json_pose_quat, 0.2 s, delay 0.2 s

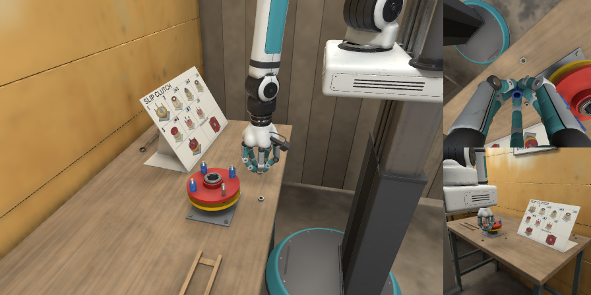R 314 241 100, 0 0 -100, 100 -5 0, 15, tips 0 -15 146, 15 -5 147, 9 12 147, -9 12 147, -15 -5 146. Base. Camera 189 940 591, 28 -81 -51, -95 -30 -4
{"arm": {"position": [0.314, 0.241, 0.100], "rotation": [0.002, 0.723, 0.691, 0.000], "gripper": 0.015, "thumb": [0.000, -0.015, 0.146], "index": [0.015, -0.005, 0.147], "middle": [0.009, 0.012, 0.147], "ring": [-0.009, 0.012, 0.147], "little": [-0.015, -0.005, 0.146]}, "base": [0.000, 0.000, 0.000]}

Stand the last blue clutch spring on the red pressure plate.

{"arm": {"position": [0.336, 0.324, 0.151], "rotation": [0.001, 0.719, 0.695, -0.001], "gripper": 0.000, "thumb": [0.000, -0.011, 0.144], "index": [0.009, -0.003, 0.143], "middle": [0.005, 0.007, 0.143], "ring": [-0.005, 0.007, 0.144], "little": [-0.009, -0.003, 0.143]}}
